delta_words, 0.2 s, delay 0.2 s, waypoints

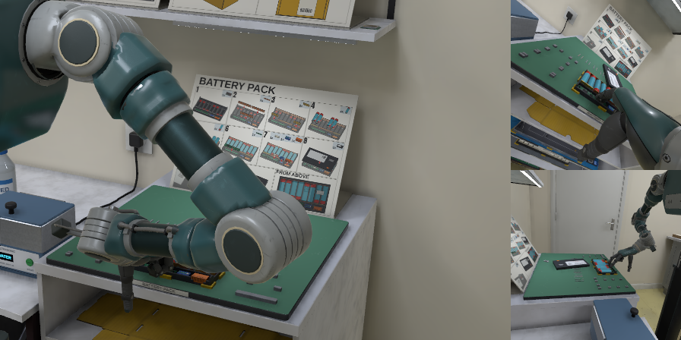R -172 659 1172, 8 97 22, 36 -24 90, 96, tips 15 -12 123, 25 108 123, 5 110 124, -10 40 66, -21 39 60. Base. Camera 677, 2 34 94, 100 -4 0

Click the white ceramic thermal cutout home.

R down 6 near 2 tipnear 2 ccw 1 tipleft 1 close 5t500500500i499497501m501493503r500500499l501500500 B500500500
